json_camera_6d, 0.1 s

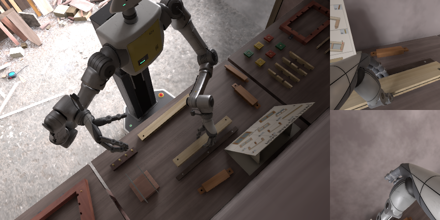R -149 72 897, 99 -4 14, 10 90 -42, 104, tips 9 -10 133, 25 112 135, 7 113 135, -11 113 131. L 206 176 1396, -32 68 66, -63 -67 39, 41, tips 14 -22 134, 25 -79 136, 7 -80 135, -11 -80 131. Base. Camera 1388, -8 -45 -89
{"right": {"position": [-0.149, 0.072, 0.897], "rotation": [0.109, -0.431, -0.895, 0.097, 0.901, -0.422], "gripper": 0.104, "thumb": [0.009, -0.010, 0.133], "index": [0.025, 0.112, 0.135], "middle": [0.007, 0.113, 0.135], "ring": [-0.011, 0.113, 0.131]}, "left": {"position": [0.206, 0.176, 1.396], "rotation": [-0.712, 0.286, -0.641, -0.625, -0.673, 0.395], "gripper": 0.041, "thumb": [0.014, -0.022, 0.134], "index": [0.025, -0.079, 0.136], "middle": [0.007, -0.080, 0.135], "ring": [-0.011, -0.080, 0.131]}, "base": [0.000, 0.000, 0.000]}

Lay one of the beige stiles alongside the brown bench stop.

{"right": {"position": [-0.148, 0.072, 0.897], "rotation": [0.109, -0.433, -0.895, 0.097, 0.901, -0.424], "gripper": 0.104, "thumb": [0.009, -0.010, 0.133], "index": [0.025, 0.112, 0.135], "middle": [0.007, 0.113, 0.135], "ring": [-0.011, 0.113, 0.131]}, "left": {"position": [0.207, 0.184, 1.412], "rotation": [-0.713, 0.284, -0.642, -0.625, -0.672, 0.397], "gripper": 0.026, "thumb": [0.016, -0.056, 0.124], "index": [0.024, -0.058, 0.130], "middle": [0.007, -0.071, 0.133], "ring": [-0.011, -0.075, 0.130]}, "base": [0.000, 0.000, 0.000]}
